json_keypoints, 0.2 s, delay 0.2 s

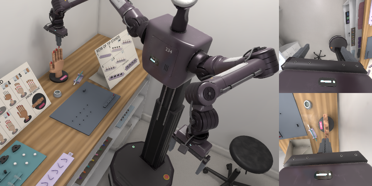R 257 -707 1113, 0 0 -100, 27 -96 0, 1. L 472 410 1325, 0 0 -100, 0 -100 0, 110. Base. Camera 1032 569 2064, -60 -44 -66, -69 71 15
{"right": {"points": [256.6, -706.4, 1233.5, 254.1, -696.7, 1113.5, 259.7, -716.6, 1113.5]}, "left": {"points": [472.6, 410.3, 1444.8, 472.5, 345.3, 1324.8, 472.5, 475.3, 1324.8]}, "base": [0.0, 0.0, 0.000]}

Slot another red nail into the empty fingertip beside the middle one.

{"right": {"points": [257.3, -706.6, 1230.7, 254.8, -697.2, 1110.7, 260.2, -716.5, 1110.8]}, "left": {"points": [472.4, 410.7, 1444.8, 472.4, 345.5, 1324.9, 472.3, 475.5, 1324.7]}}
